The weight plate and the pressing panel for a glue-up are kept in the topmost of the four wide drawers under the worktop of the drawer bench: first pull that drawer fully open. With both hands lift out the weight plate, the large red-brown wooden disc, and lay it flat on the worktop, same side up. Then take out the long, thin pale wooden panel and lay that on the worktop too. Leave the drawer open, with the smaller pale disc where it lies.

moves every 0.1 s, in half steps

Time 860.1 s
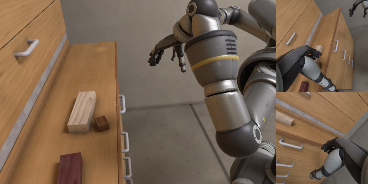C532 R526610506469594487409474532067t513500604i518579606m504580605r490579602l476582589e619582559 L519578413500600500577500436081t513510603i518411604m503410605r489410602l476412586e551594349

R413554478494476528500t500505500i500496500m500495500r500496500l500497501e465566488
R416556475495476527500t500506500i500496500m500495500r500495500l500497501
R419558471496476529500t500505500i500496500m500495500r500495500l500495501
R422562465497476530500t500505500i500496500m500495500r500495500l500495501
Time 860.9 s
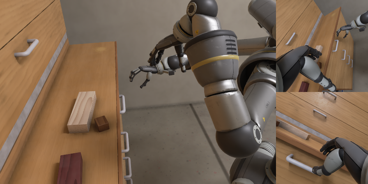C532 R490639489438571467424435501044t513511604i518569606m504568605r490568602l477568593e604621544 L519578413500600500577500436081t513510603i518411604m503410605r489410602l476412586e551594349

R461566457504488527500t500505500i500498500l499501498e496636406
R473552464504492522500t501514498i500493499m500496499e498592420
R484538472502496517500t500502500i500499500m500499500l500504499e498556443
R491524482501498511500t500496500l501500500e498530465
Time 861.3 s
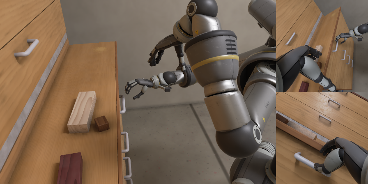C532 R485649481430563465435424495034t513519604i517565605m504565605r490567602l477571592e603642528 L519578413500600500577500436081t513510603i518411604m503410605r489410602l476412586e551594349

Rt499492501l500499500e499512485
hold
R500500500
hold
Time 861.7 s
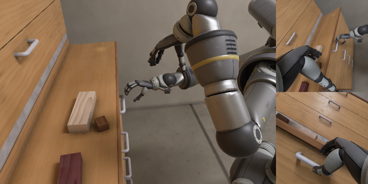C532 R484649481430562465435424495041t513512605i518566606m504566605r490567602l477569592e603644526 L519578413500600500577500436081t513510603i518411604m503410605r489410602l476412586e551594349

R491508500
R479516499
R469526495500498500500
R462532496
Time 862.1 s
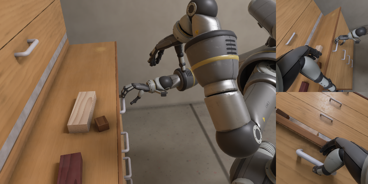C532 R479654480430562464436424494041t513512605i518566606m504566605r490567602l477569592e599642523 L519578413500600500577500436081t513510603i518411604m503410605r489410602l476412586e551594349

R462530496
R468526498
R479516499e479480477
R489506501t500501500i500499500m499500500l500499500e489486492
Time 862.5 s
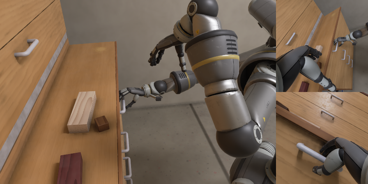C532 R474658480430561464436423495040t513512605i518566606m504564605r490567602l477569592e594638515 L520578413500600500577500436081t513510603i518411604m503410605r489410602l476412586e551594349

Rt500504500i500496500m499497500r500496500l500496500e495490498
Rt500506500i500495500m500495500r500495500l500494500
Ri500494500m500495500r500495500
Rt500505500i500494500m500495500r500495500l500494500
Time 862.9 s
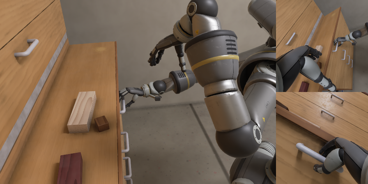C532 R473658480430562464436424494030t513517605i518561606m503559605r490562602l477563592e593636515 L519578413500600500577500436081t513510603i518411604m503410605r489410602l476412586e551594349

Rt500504500i500494500m500495500r500495500l500495500
Rt500505500i500494500m500495500r500495500l500495500
Rt500505500i500494500m500495500r500495500l500495500
Rt500505500i500494500m500495500r500495500l500495500
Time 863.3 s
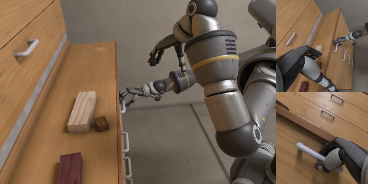C532 R473659480430562464435424494018t513523605i517554606m503553605r490556602l476557592e593636515 L519578413500600500577500436081t513510603i518411604m503410605r489410602l476412586e551594349

Rt500505500i500494500m500495500r500495500l501495500
Rt500505500i500494500m500495500r500495500l501495500
Rt500505500i500494500m500495500r500495500l500495500
Rt500505500m500495500r500495500l500495500
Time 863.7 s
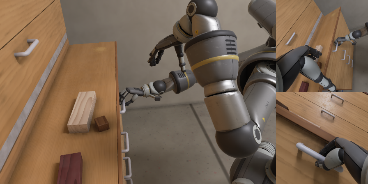C532 R473659480430562464435424494008t513528605i518549606m503547605r490550602l477550592e593636515 L519578413500600500577500436081t513510603i518411604m503410605r489410602l476412586e551594349

Rt500506500i500499499m500495500r500495500l500495500
Rt500503499i500495499m500500499r500494500l500495500
Rt501515494i499489496m500498498r500492500l501499500
Rt503525488i499482493m500495497l501497499
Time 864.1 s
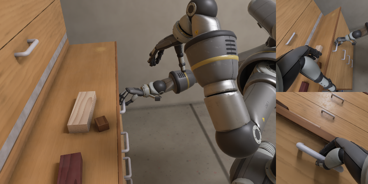C532 R473659480430562464435424494005t513529605i518548606m503545605r490544603l476548592e593636515 L519578413500600500577500436081t513510603i518411604m503410605r489410602l476412586e551594349

Rt504530484i498480490m501493496l502496499
Rt504528486r501495498l501496499
R521496498i494480490m500497498r501495498
R547494501499498503500m500498500l501497499
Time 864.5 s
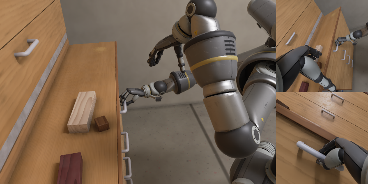C532 R475660480430562464435424494000t513533603i520547606m504542603r490540602l476548592e594638516 L519579413500600500577500436081t513510603i518411604m503410605r489410602l476412586e551594349

R576494505497498504500m500497499
R596494508496498504500
R605494508496496504500
R606494507496496506500e596566535
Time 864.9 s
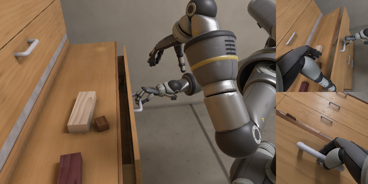C532 R495659482430560461437422494000t513533603i519547606m504541603r490540602l477547592e611653527 L519578413500600500577500436081t513510603i518411604m503410605r489410602l476412586e551594349

R606494507496496506500e596558526
R606494507496496504500
R606494507496496504500m500499500l502497499
R606494507496496506500
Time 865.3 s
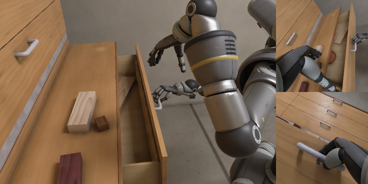C532 R517659484429557458440420495000t513533603i519547606m504541604r490539602l477546592e632663532 L519578413500600500577500436081t513510603i518411604m503410605r489410602l476412586e551594349

R605494508496496506500
R605494508496496504500
R607494509496496504500
R607494509496496504500
